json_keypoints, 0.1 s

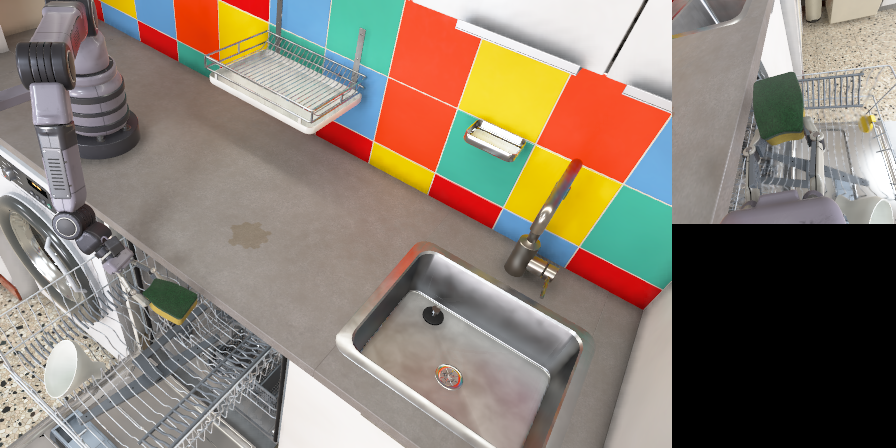R 528 -268 955, 76 19 -63, 23 -97 -1, 43. Camera 1111 -624 1806, -34 63 -70, 81 58 13
{"arm": {"points": [437.6, -290.7, 1029.7, 521.3, -237.5, 955.0, 535.7, -299.1, 954.1]}}

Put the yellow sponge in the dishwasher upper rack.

{"arm": {"points": [436.3, -299.6, 989.4, 513.0, -249.1, 906.2, 526.4, -309.3, 904.9]}}
